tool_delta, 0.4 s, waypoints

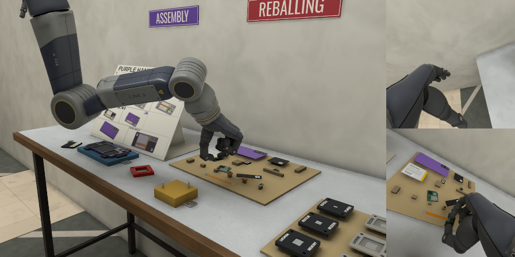R 60 266 710, -8 99 9, 83 2 56, 7, tips 18 31 107, 19 60 109, 6 45 62, -10 43 56, -22 41 51. L -609 -111 1266, 0 100 0, -40 0 -92, 96, tips 15 12 123, 21 -106 124, 4 -106 125, -13 -107 122, -28 -104 102. Base. Camera 335, 0 25 97, 100 -1 0

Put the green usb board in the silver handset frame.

R633444517503493492493t500504497i501492496m500500500r500500500l501500500 L500500500500500500500
